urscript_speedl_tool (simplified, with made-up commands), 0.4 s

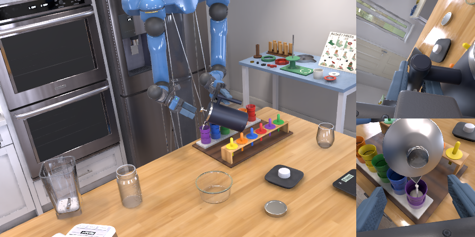R -17 854 1773, 83 53 -18, -11 -15 -98, 94. L 162 785 1743, 41 18 -90, -38 93 1, 24. Base. Camera 1049, -5 44 89, 99 11 0

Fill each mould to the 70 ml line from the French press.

right: speedl(in_tool([0.000, 0.000, 0.000, 0.00, 0.00, 0.00]), a=5)
right: rq_move(0)
left: speedl(in_tool([-0.002, -0.002, -0.009, 0.04, -0.07, 0.00]), a=5)
left: rq_move(255)
set_base([0.000, 0.000, 0.000])
